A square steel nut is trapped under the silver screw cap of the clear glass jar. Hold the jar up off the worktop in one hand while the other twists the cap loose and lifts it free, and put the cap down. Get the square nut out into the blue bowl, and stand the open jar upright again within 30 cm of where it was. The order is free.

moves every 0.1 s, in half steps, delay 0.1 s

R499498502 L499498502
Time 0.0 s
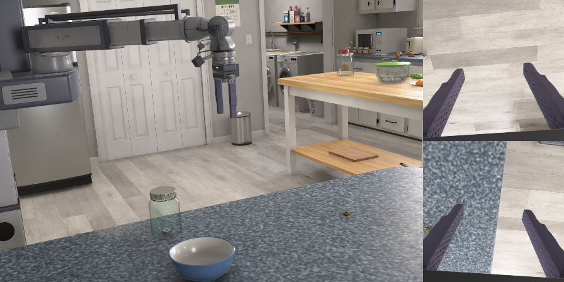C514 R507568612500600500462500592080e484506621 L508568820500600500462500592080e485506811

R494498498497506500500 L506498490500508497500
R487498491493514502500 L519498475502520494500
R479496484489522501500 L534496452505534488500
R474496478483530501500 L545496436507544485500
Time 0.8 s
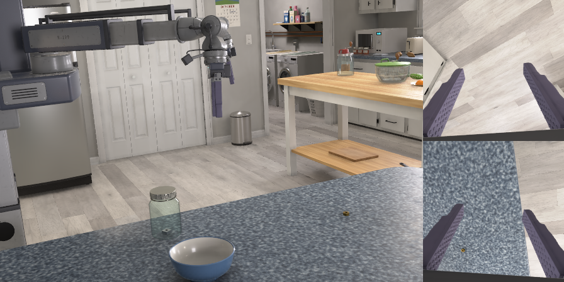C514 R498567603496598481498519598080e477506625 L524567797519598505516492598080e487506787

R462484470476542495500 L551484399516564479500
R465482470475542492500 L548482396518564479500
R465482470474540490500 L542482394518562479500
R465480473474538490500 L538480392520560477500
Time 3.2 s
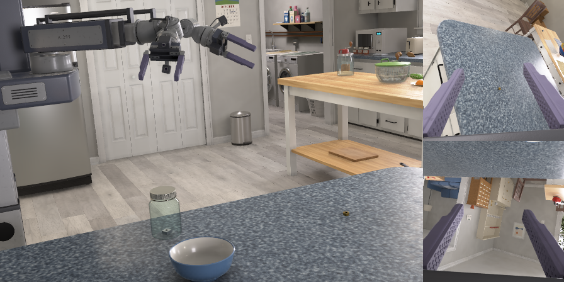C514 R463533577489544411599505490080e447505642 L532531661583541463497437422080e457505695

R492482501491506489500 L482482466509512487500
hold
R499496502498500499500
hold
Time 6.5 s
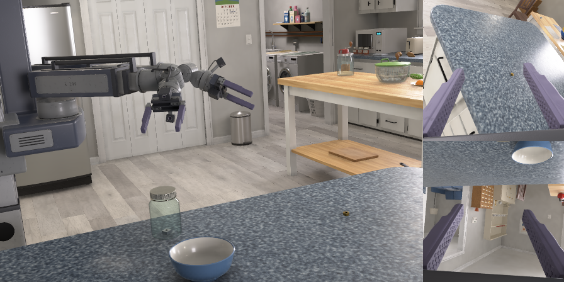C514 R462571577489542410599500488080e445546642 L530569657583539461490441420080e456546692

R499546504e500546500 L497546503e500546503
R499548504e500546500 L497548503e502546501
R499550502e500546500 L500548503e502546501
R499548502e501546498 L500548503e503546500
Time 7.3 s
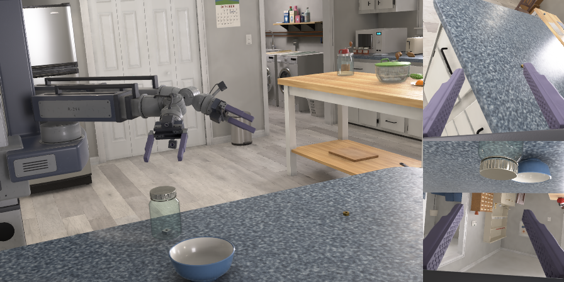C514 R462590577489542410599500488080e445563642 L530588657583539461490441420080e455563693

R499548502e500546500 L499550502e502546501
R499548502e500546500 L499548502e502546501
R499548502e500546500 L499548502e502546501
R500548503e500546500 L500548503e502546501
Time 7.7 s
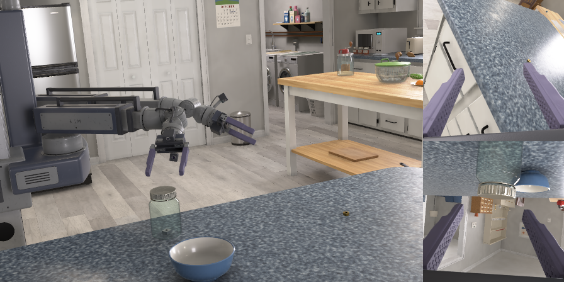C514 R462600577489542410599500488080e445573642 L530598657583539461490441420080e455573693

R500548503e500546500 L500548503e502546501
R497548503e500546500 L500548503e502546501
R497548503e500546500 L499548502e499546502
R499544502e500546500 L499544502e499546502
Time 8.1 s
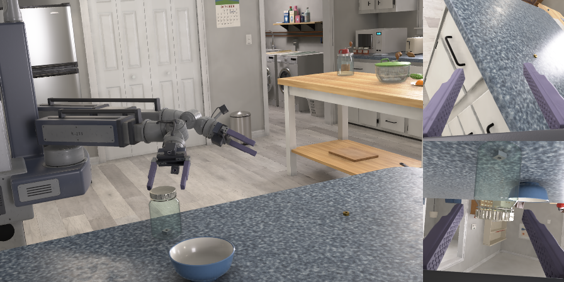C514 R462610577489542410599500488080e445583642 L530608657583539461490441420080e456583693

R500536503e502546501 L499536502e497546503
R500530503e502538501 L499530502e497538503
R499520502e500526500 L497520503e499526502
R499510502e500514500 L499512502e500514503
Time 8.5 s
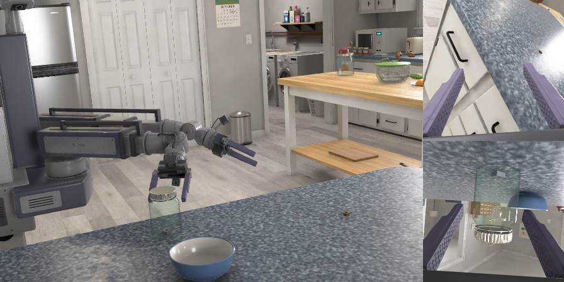C514 R462618577489541409599500488080e445592643 L530616657584538460489441420080e455592693

R499504502e500506500 Le502506501
Re500502500
hold
hold
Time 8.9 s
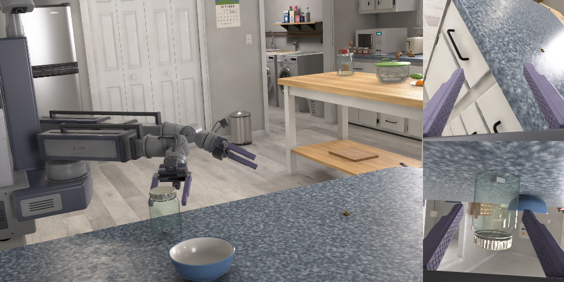C514 R462620577489541409599500488080e445594643 L530618657584538460489441420080e455594693

R502500486
R503504469503500500500
R503506457
R498504456503500500500
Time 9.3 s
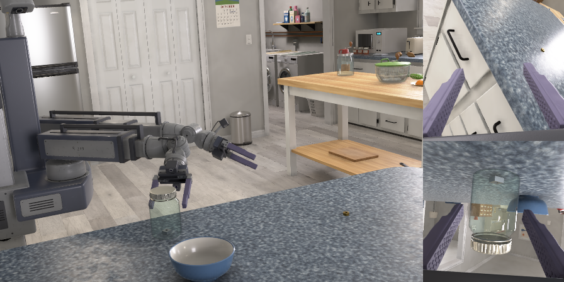C514 R463621571489542410599500488080e446594638 L530618657584538460489441420080e455594693

R496500462
R497498470
R497498476
R496498478
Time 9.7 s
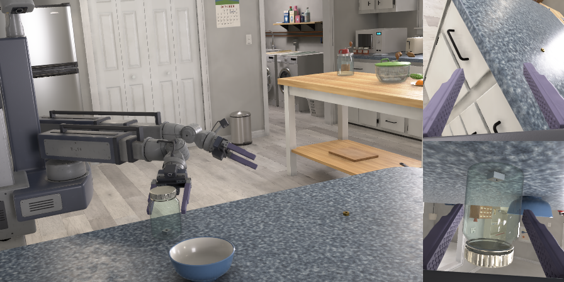C514 R462621565489543410599500488080e447594633 L530618657584538460489441420080e455594693

R497496479
R497496479
R496498480
R496498483
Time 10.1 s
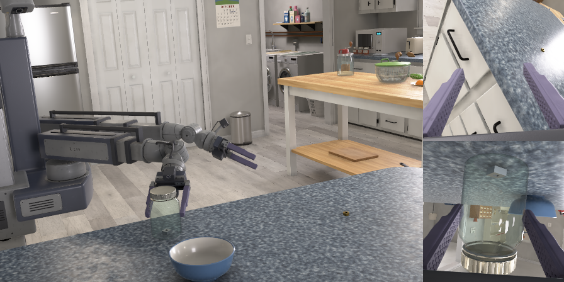C514 R461621559489543410599500488080e446594628 L530618657584538460489441420080e455594693

R498496490
hold
R499498502
R499498502500500500460
R499498502500500500460
R500496503500500500460
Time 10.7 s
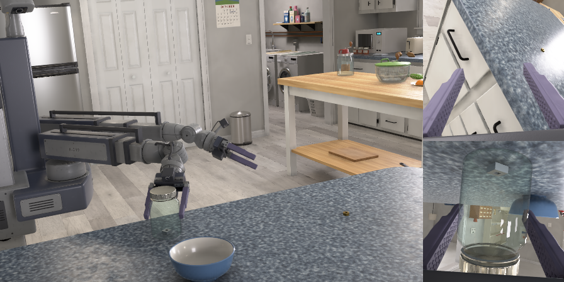C514 R461621558489543410599500488080e446594626 L530618657584538460489441420080e455594693

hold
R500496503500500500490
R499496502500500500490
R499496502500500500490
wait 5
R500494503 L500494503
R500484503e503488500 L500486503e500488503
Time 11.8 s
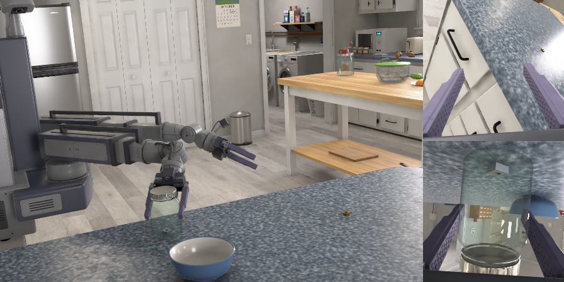C514 R461621558489543410599500488077e446594626 L530618657584538460489441420080e455594693

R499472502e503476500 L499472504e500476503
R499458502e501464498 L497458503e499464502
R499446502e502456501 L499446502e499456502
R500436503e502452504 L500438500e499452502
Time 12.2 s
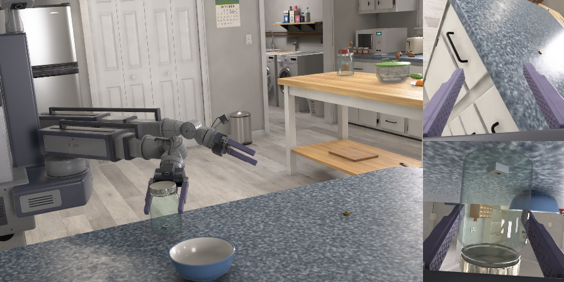C514 R461617557489543410599500488077e446590626 L530613657584538460489441420080e455590693

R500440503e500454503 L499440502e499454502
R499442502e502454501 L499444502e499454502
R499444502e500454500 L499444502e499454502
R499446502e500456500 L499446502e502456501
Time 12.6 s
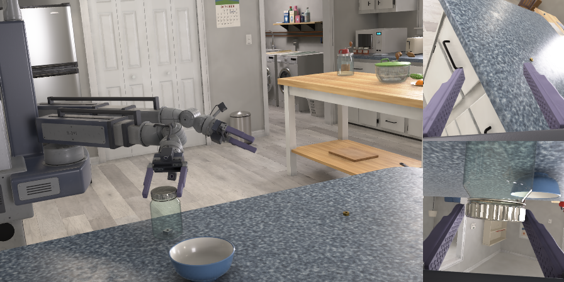C514 R461606558489541410599500488077e446579627 L530602657584536460488440421080e455579693

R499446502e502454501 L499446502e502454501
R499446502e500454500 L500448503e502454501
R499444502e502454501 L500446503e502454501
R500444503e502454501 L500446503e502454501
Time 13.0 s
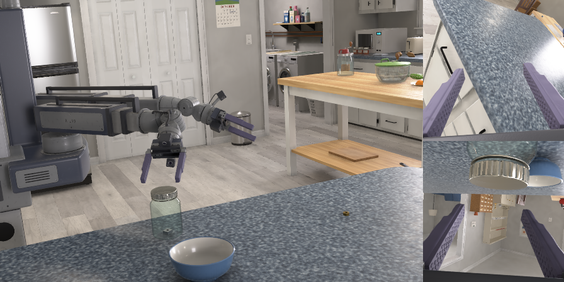C514 R461596558489541410599500488077e446569627 L530592657584536460488440421080e455569693

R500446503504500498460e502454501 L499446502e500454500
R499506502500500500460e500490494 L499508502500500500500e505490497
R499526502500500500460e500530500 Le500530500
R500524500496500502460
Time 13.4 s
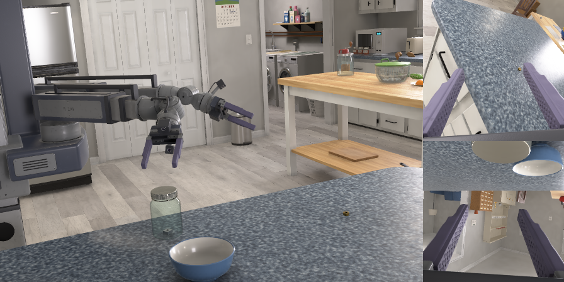C514 R461588558489543410599500488065e446562626 L530585657584538460489440420080e455562693

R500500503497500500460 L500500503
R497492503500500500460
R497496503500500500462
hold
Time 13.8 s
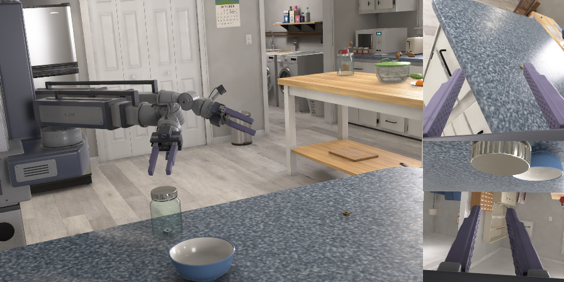C514 R461592558489541410599500488029e446566627 L530588657584536460488440421080e455566693

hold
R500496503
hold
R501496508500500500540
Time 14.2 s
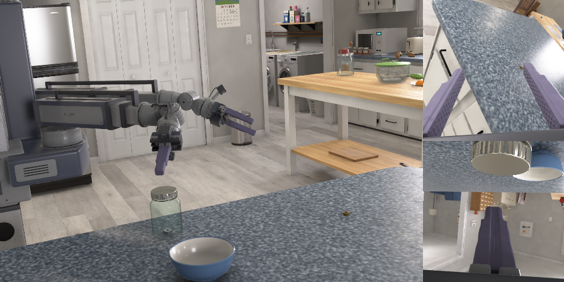C514 R461592557489541410599500488000e446566627 L530588657584536460488440421080e455566693

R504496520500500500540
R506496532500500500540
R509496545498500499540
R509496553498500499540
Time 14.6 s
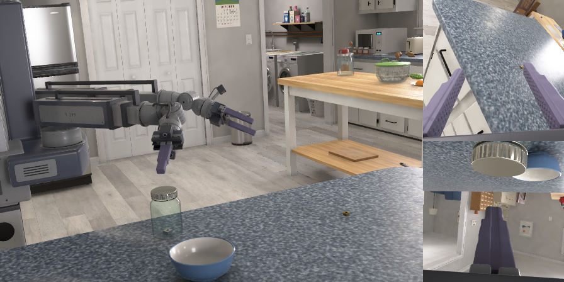C514 R462592561489541410599501488000e447566629 L530588657584536460488440421080e455566693

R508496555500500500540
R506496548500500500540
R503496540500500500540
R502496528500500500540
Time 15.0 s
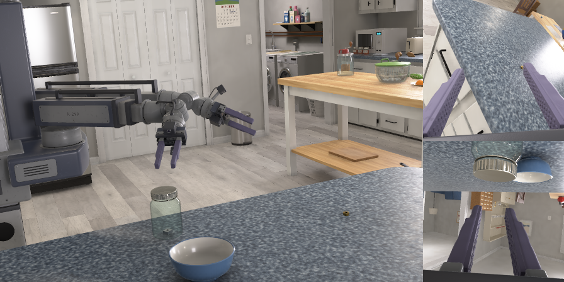C514 R464591572489541409599500488040e448566639 L530588657584536460488440421080e455566693

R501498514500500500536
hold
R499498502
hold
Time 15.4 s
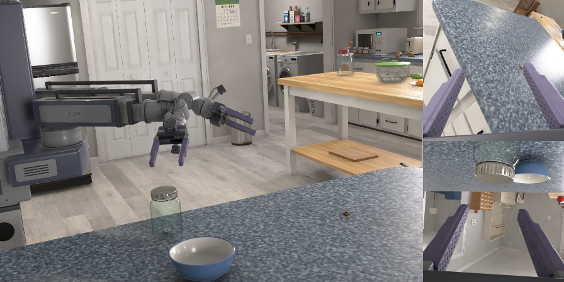C514 R464591575489541409599500488076e448566640 L530588657584536460488440421080e455566693

hold
R499500502 L499500502
R499510502e500512500 L499510502e500512500
R500524503e499528502 L499524502e500528500
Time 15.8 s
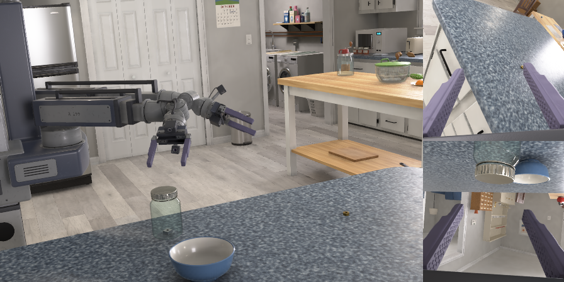C514 R464592574489541409599500488080e448566640 L530589657584536460488440421080e455566693

R500540503e500540500 L500540503e500540500
R500550503e498546499 L500550503e503546500
R499556502e500546497 L500558503e503546500
R499554502e498546499 L499554502e501546498
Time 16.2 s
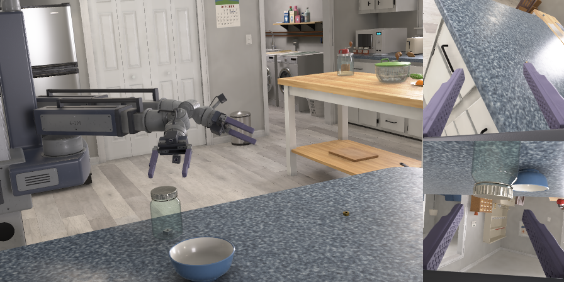C514 R464602575489542410599500488080e448576640 L530599657584537460489440420080e455576693

R499552502e498546499 L499550502e500546500
R500548503e500546500 L499548502e500546500
R500546503e499546502 L499548502e500546500
R497548503e500546500 L499550502e500546500
